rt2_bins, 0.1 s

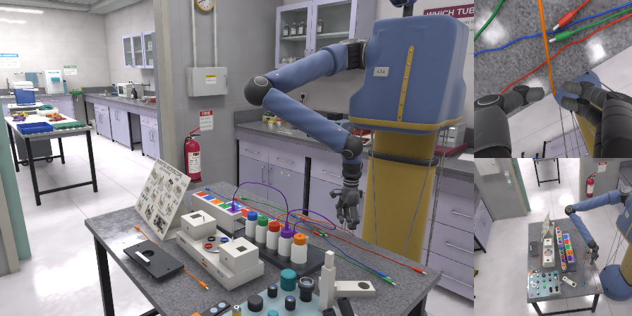R 440 -25 48, -1 0 -100, -71 -71 0, 28, tips 0 -26 158, 15 25 160, -15 24 160. Base. Camera 1671 472 690, -71 -65 -27, -67 74 -1

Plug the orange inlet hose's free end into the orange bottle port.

0 129 127 128 128 126 125 209 128 128 128 128 128 128 128 128 128 128 128 128
